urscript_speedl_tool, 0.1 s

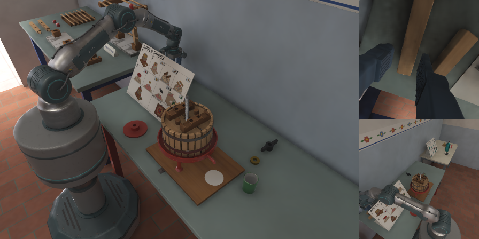R -59 858 1401, -4 100 -3, -65 -5 -76, 38. Base. Camera 904, -1 66 75, 100 2 0

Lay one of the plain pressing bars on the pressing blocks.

speedl(in_tool([0.008, -0.007, 0.047, -0.05, 0.00, 0.00]), a=5)
rq_move(147)
set_base([0.000, 0.000, 0.00])
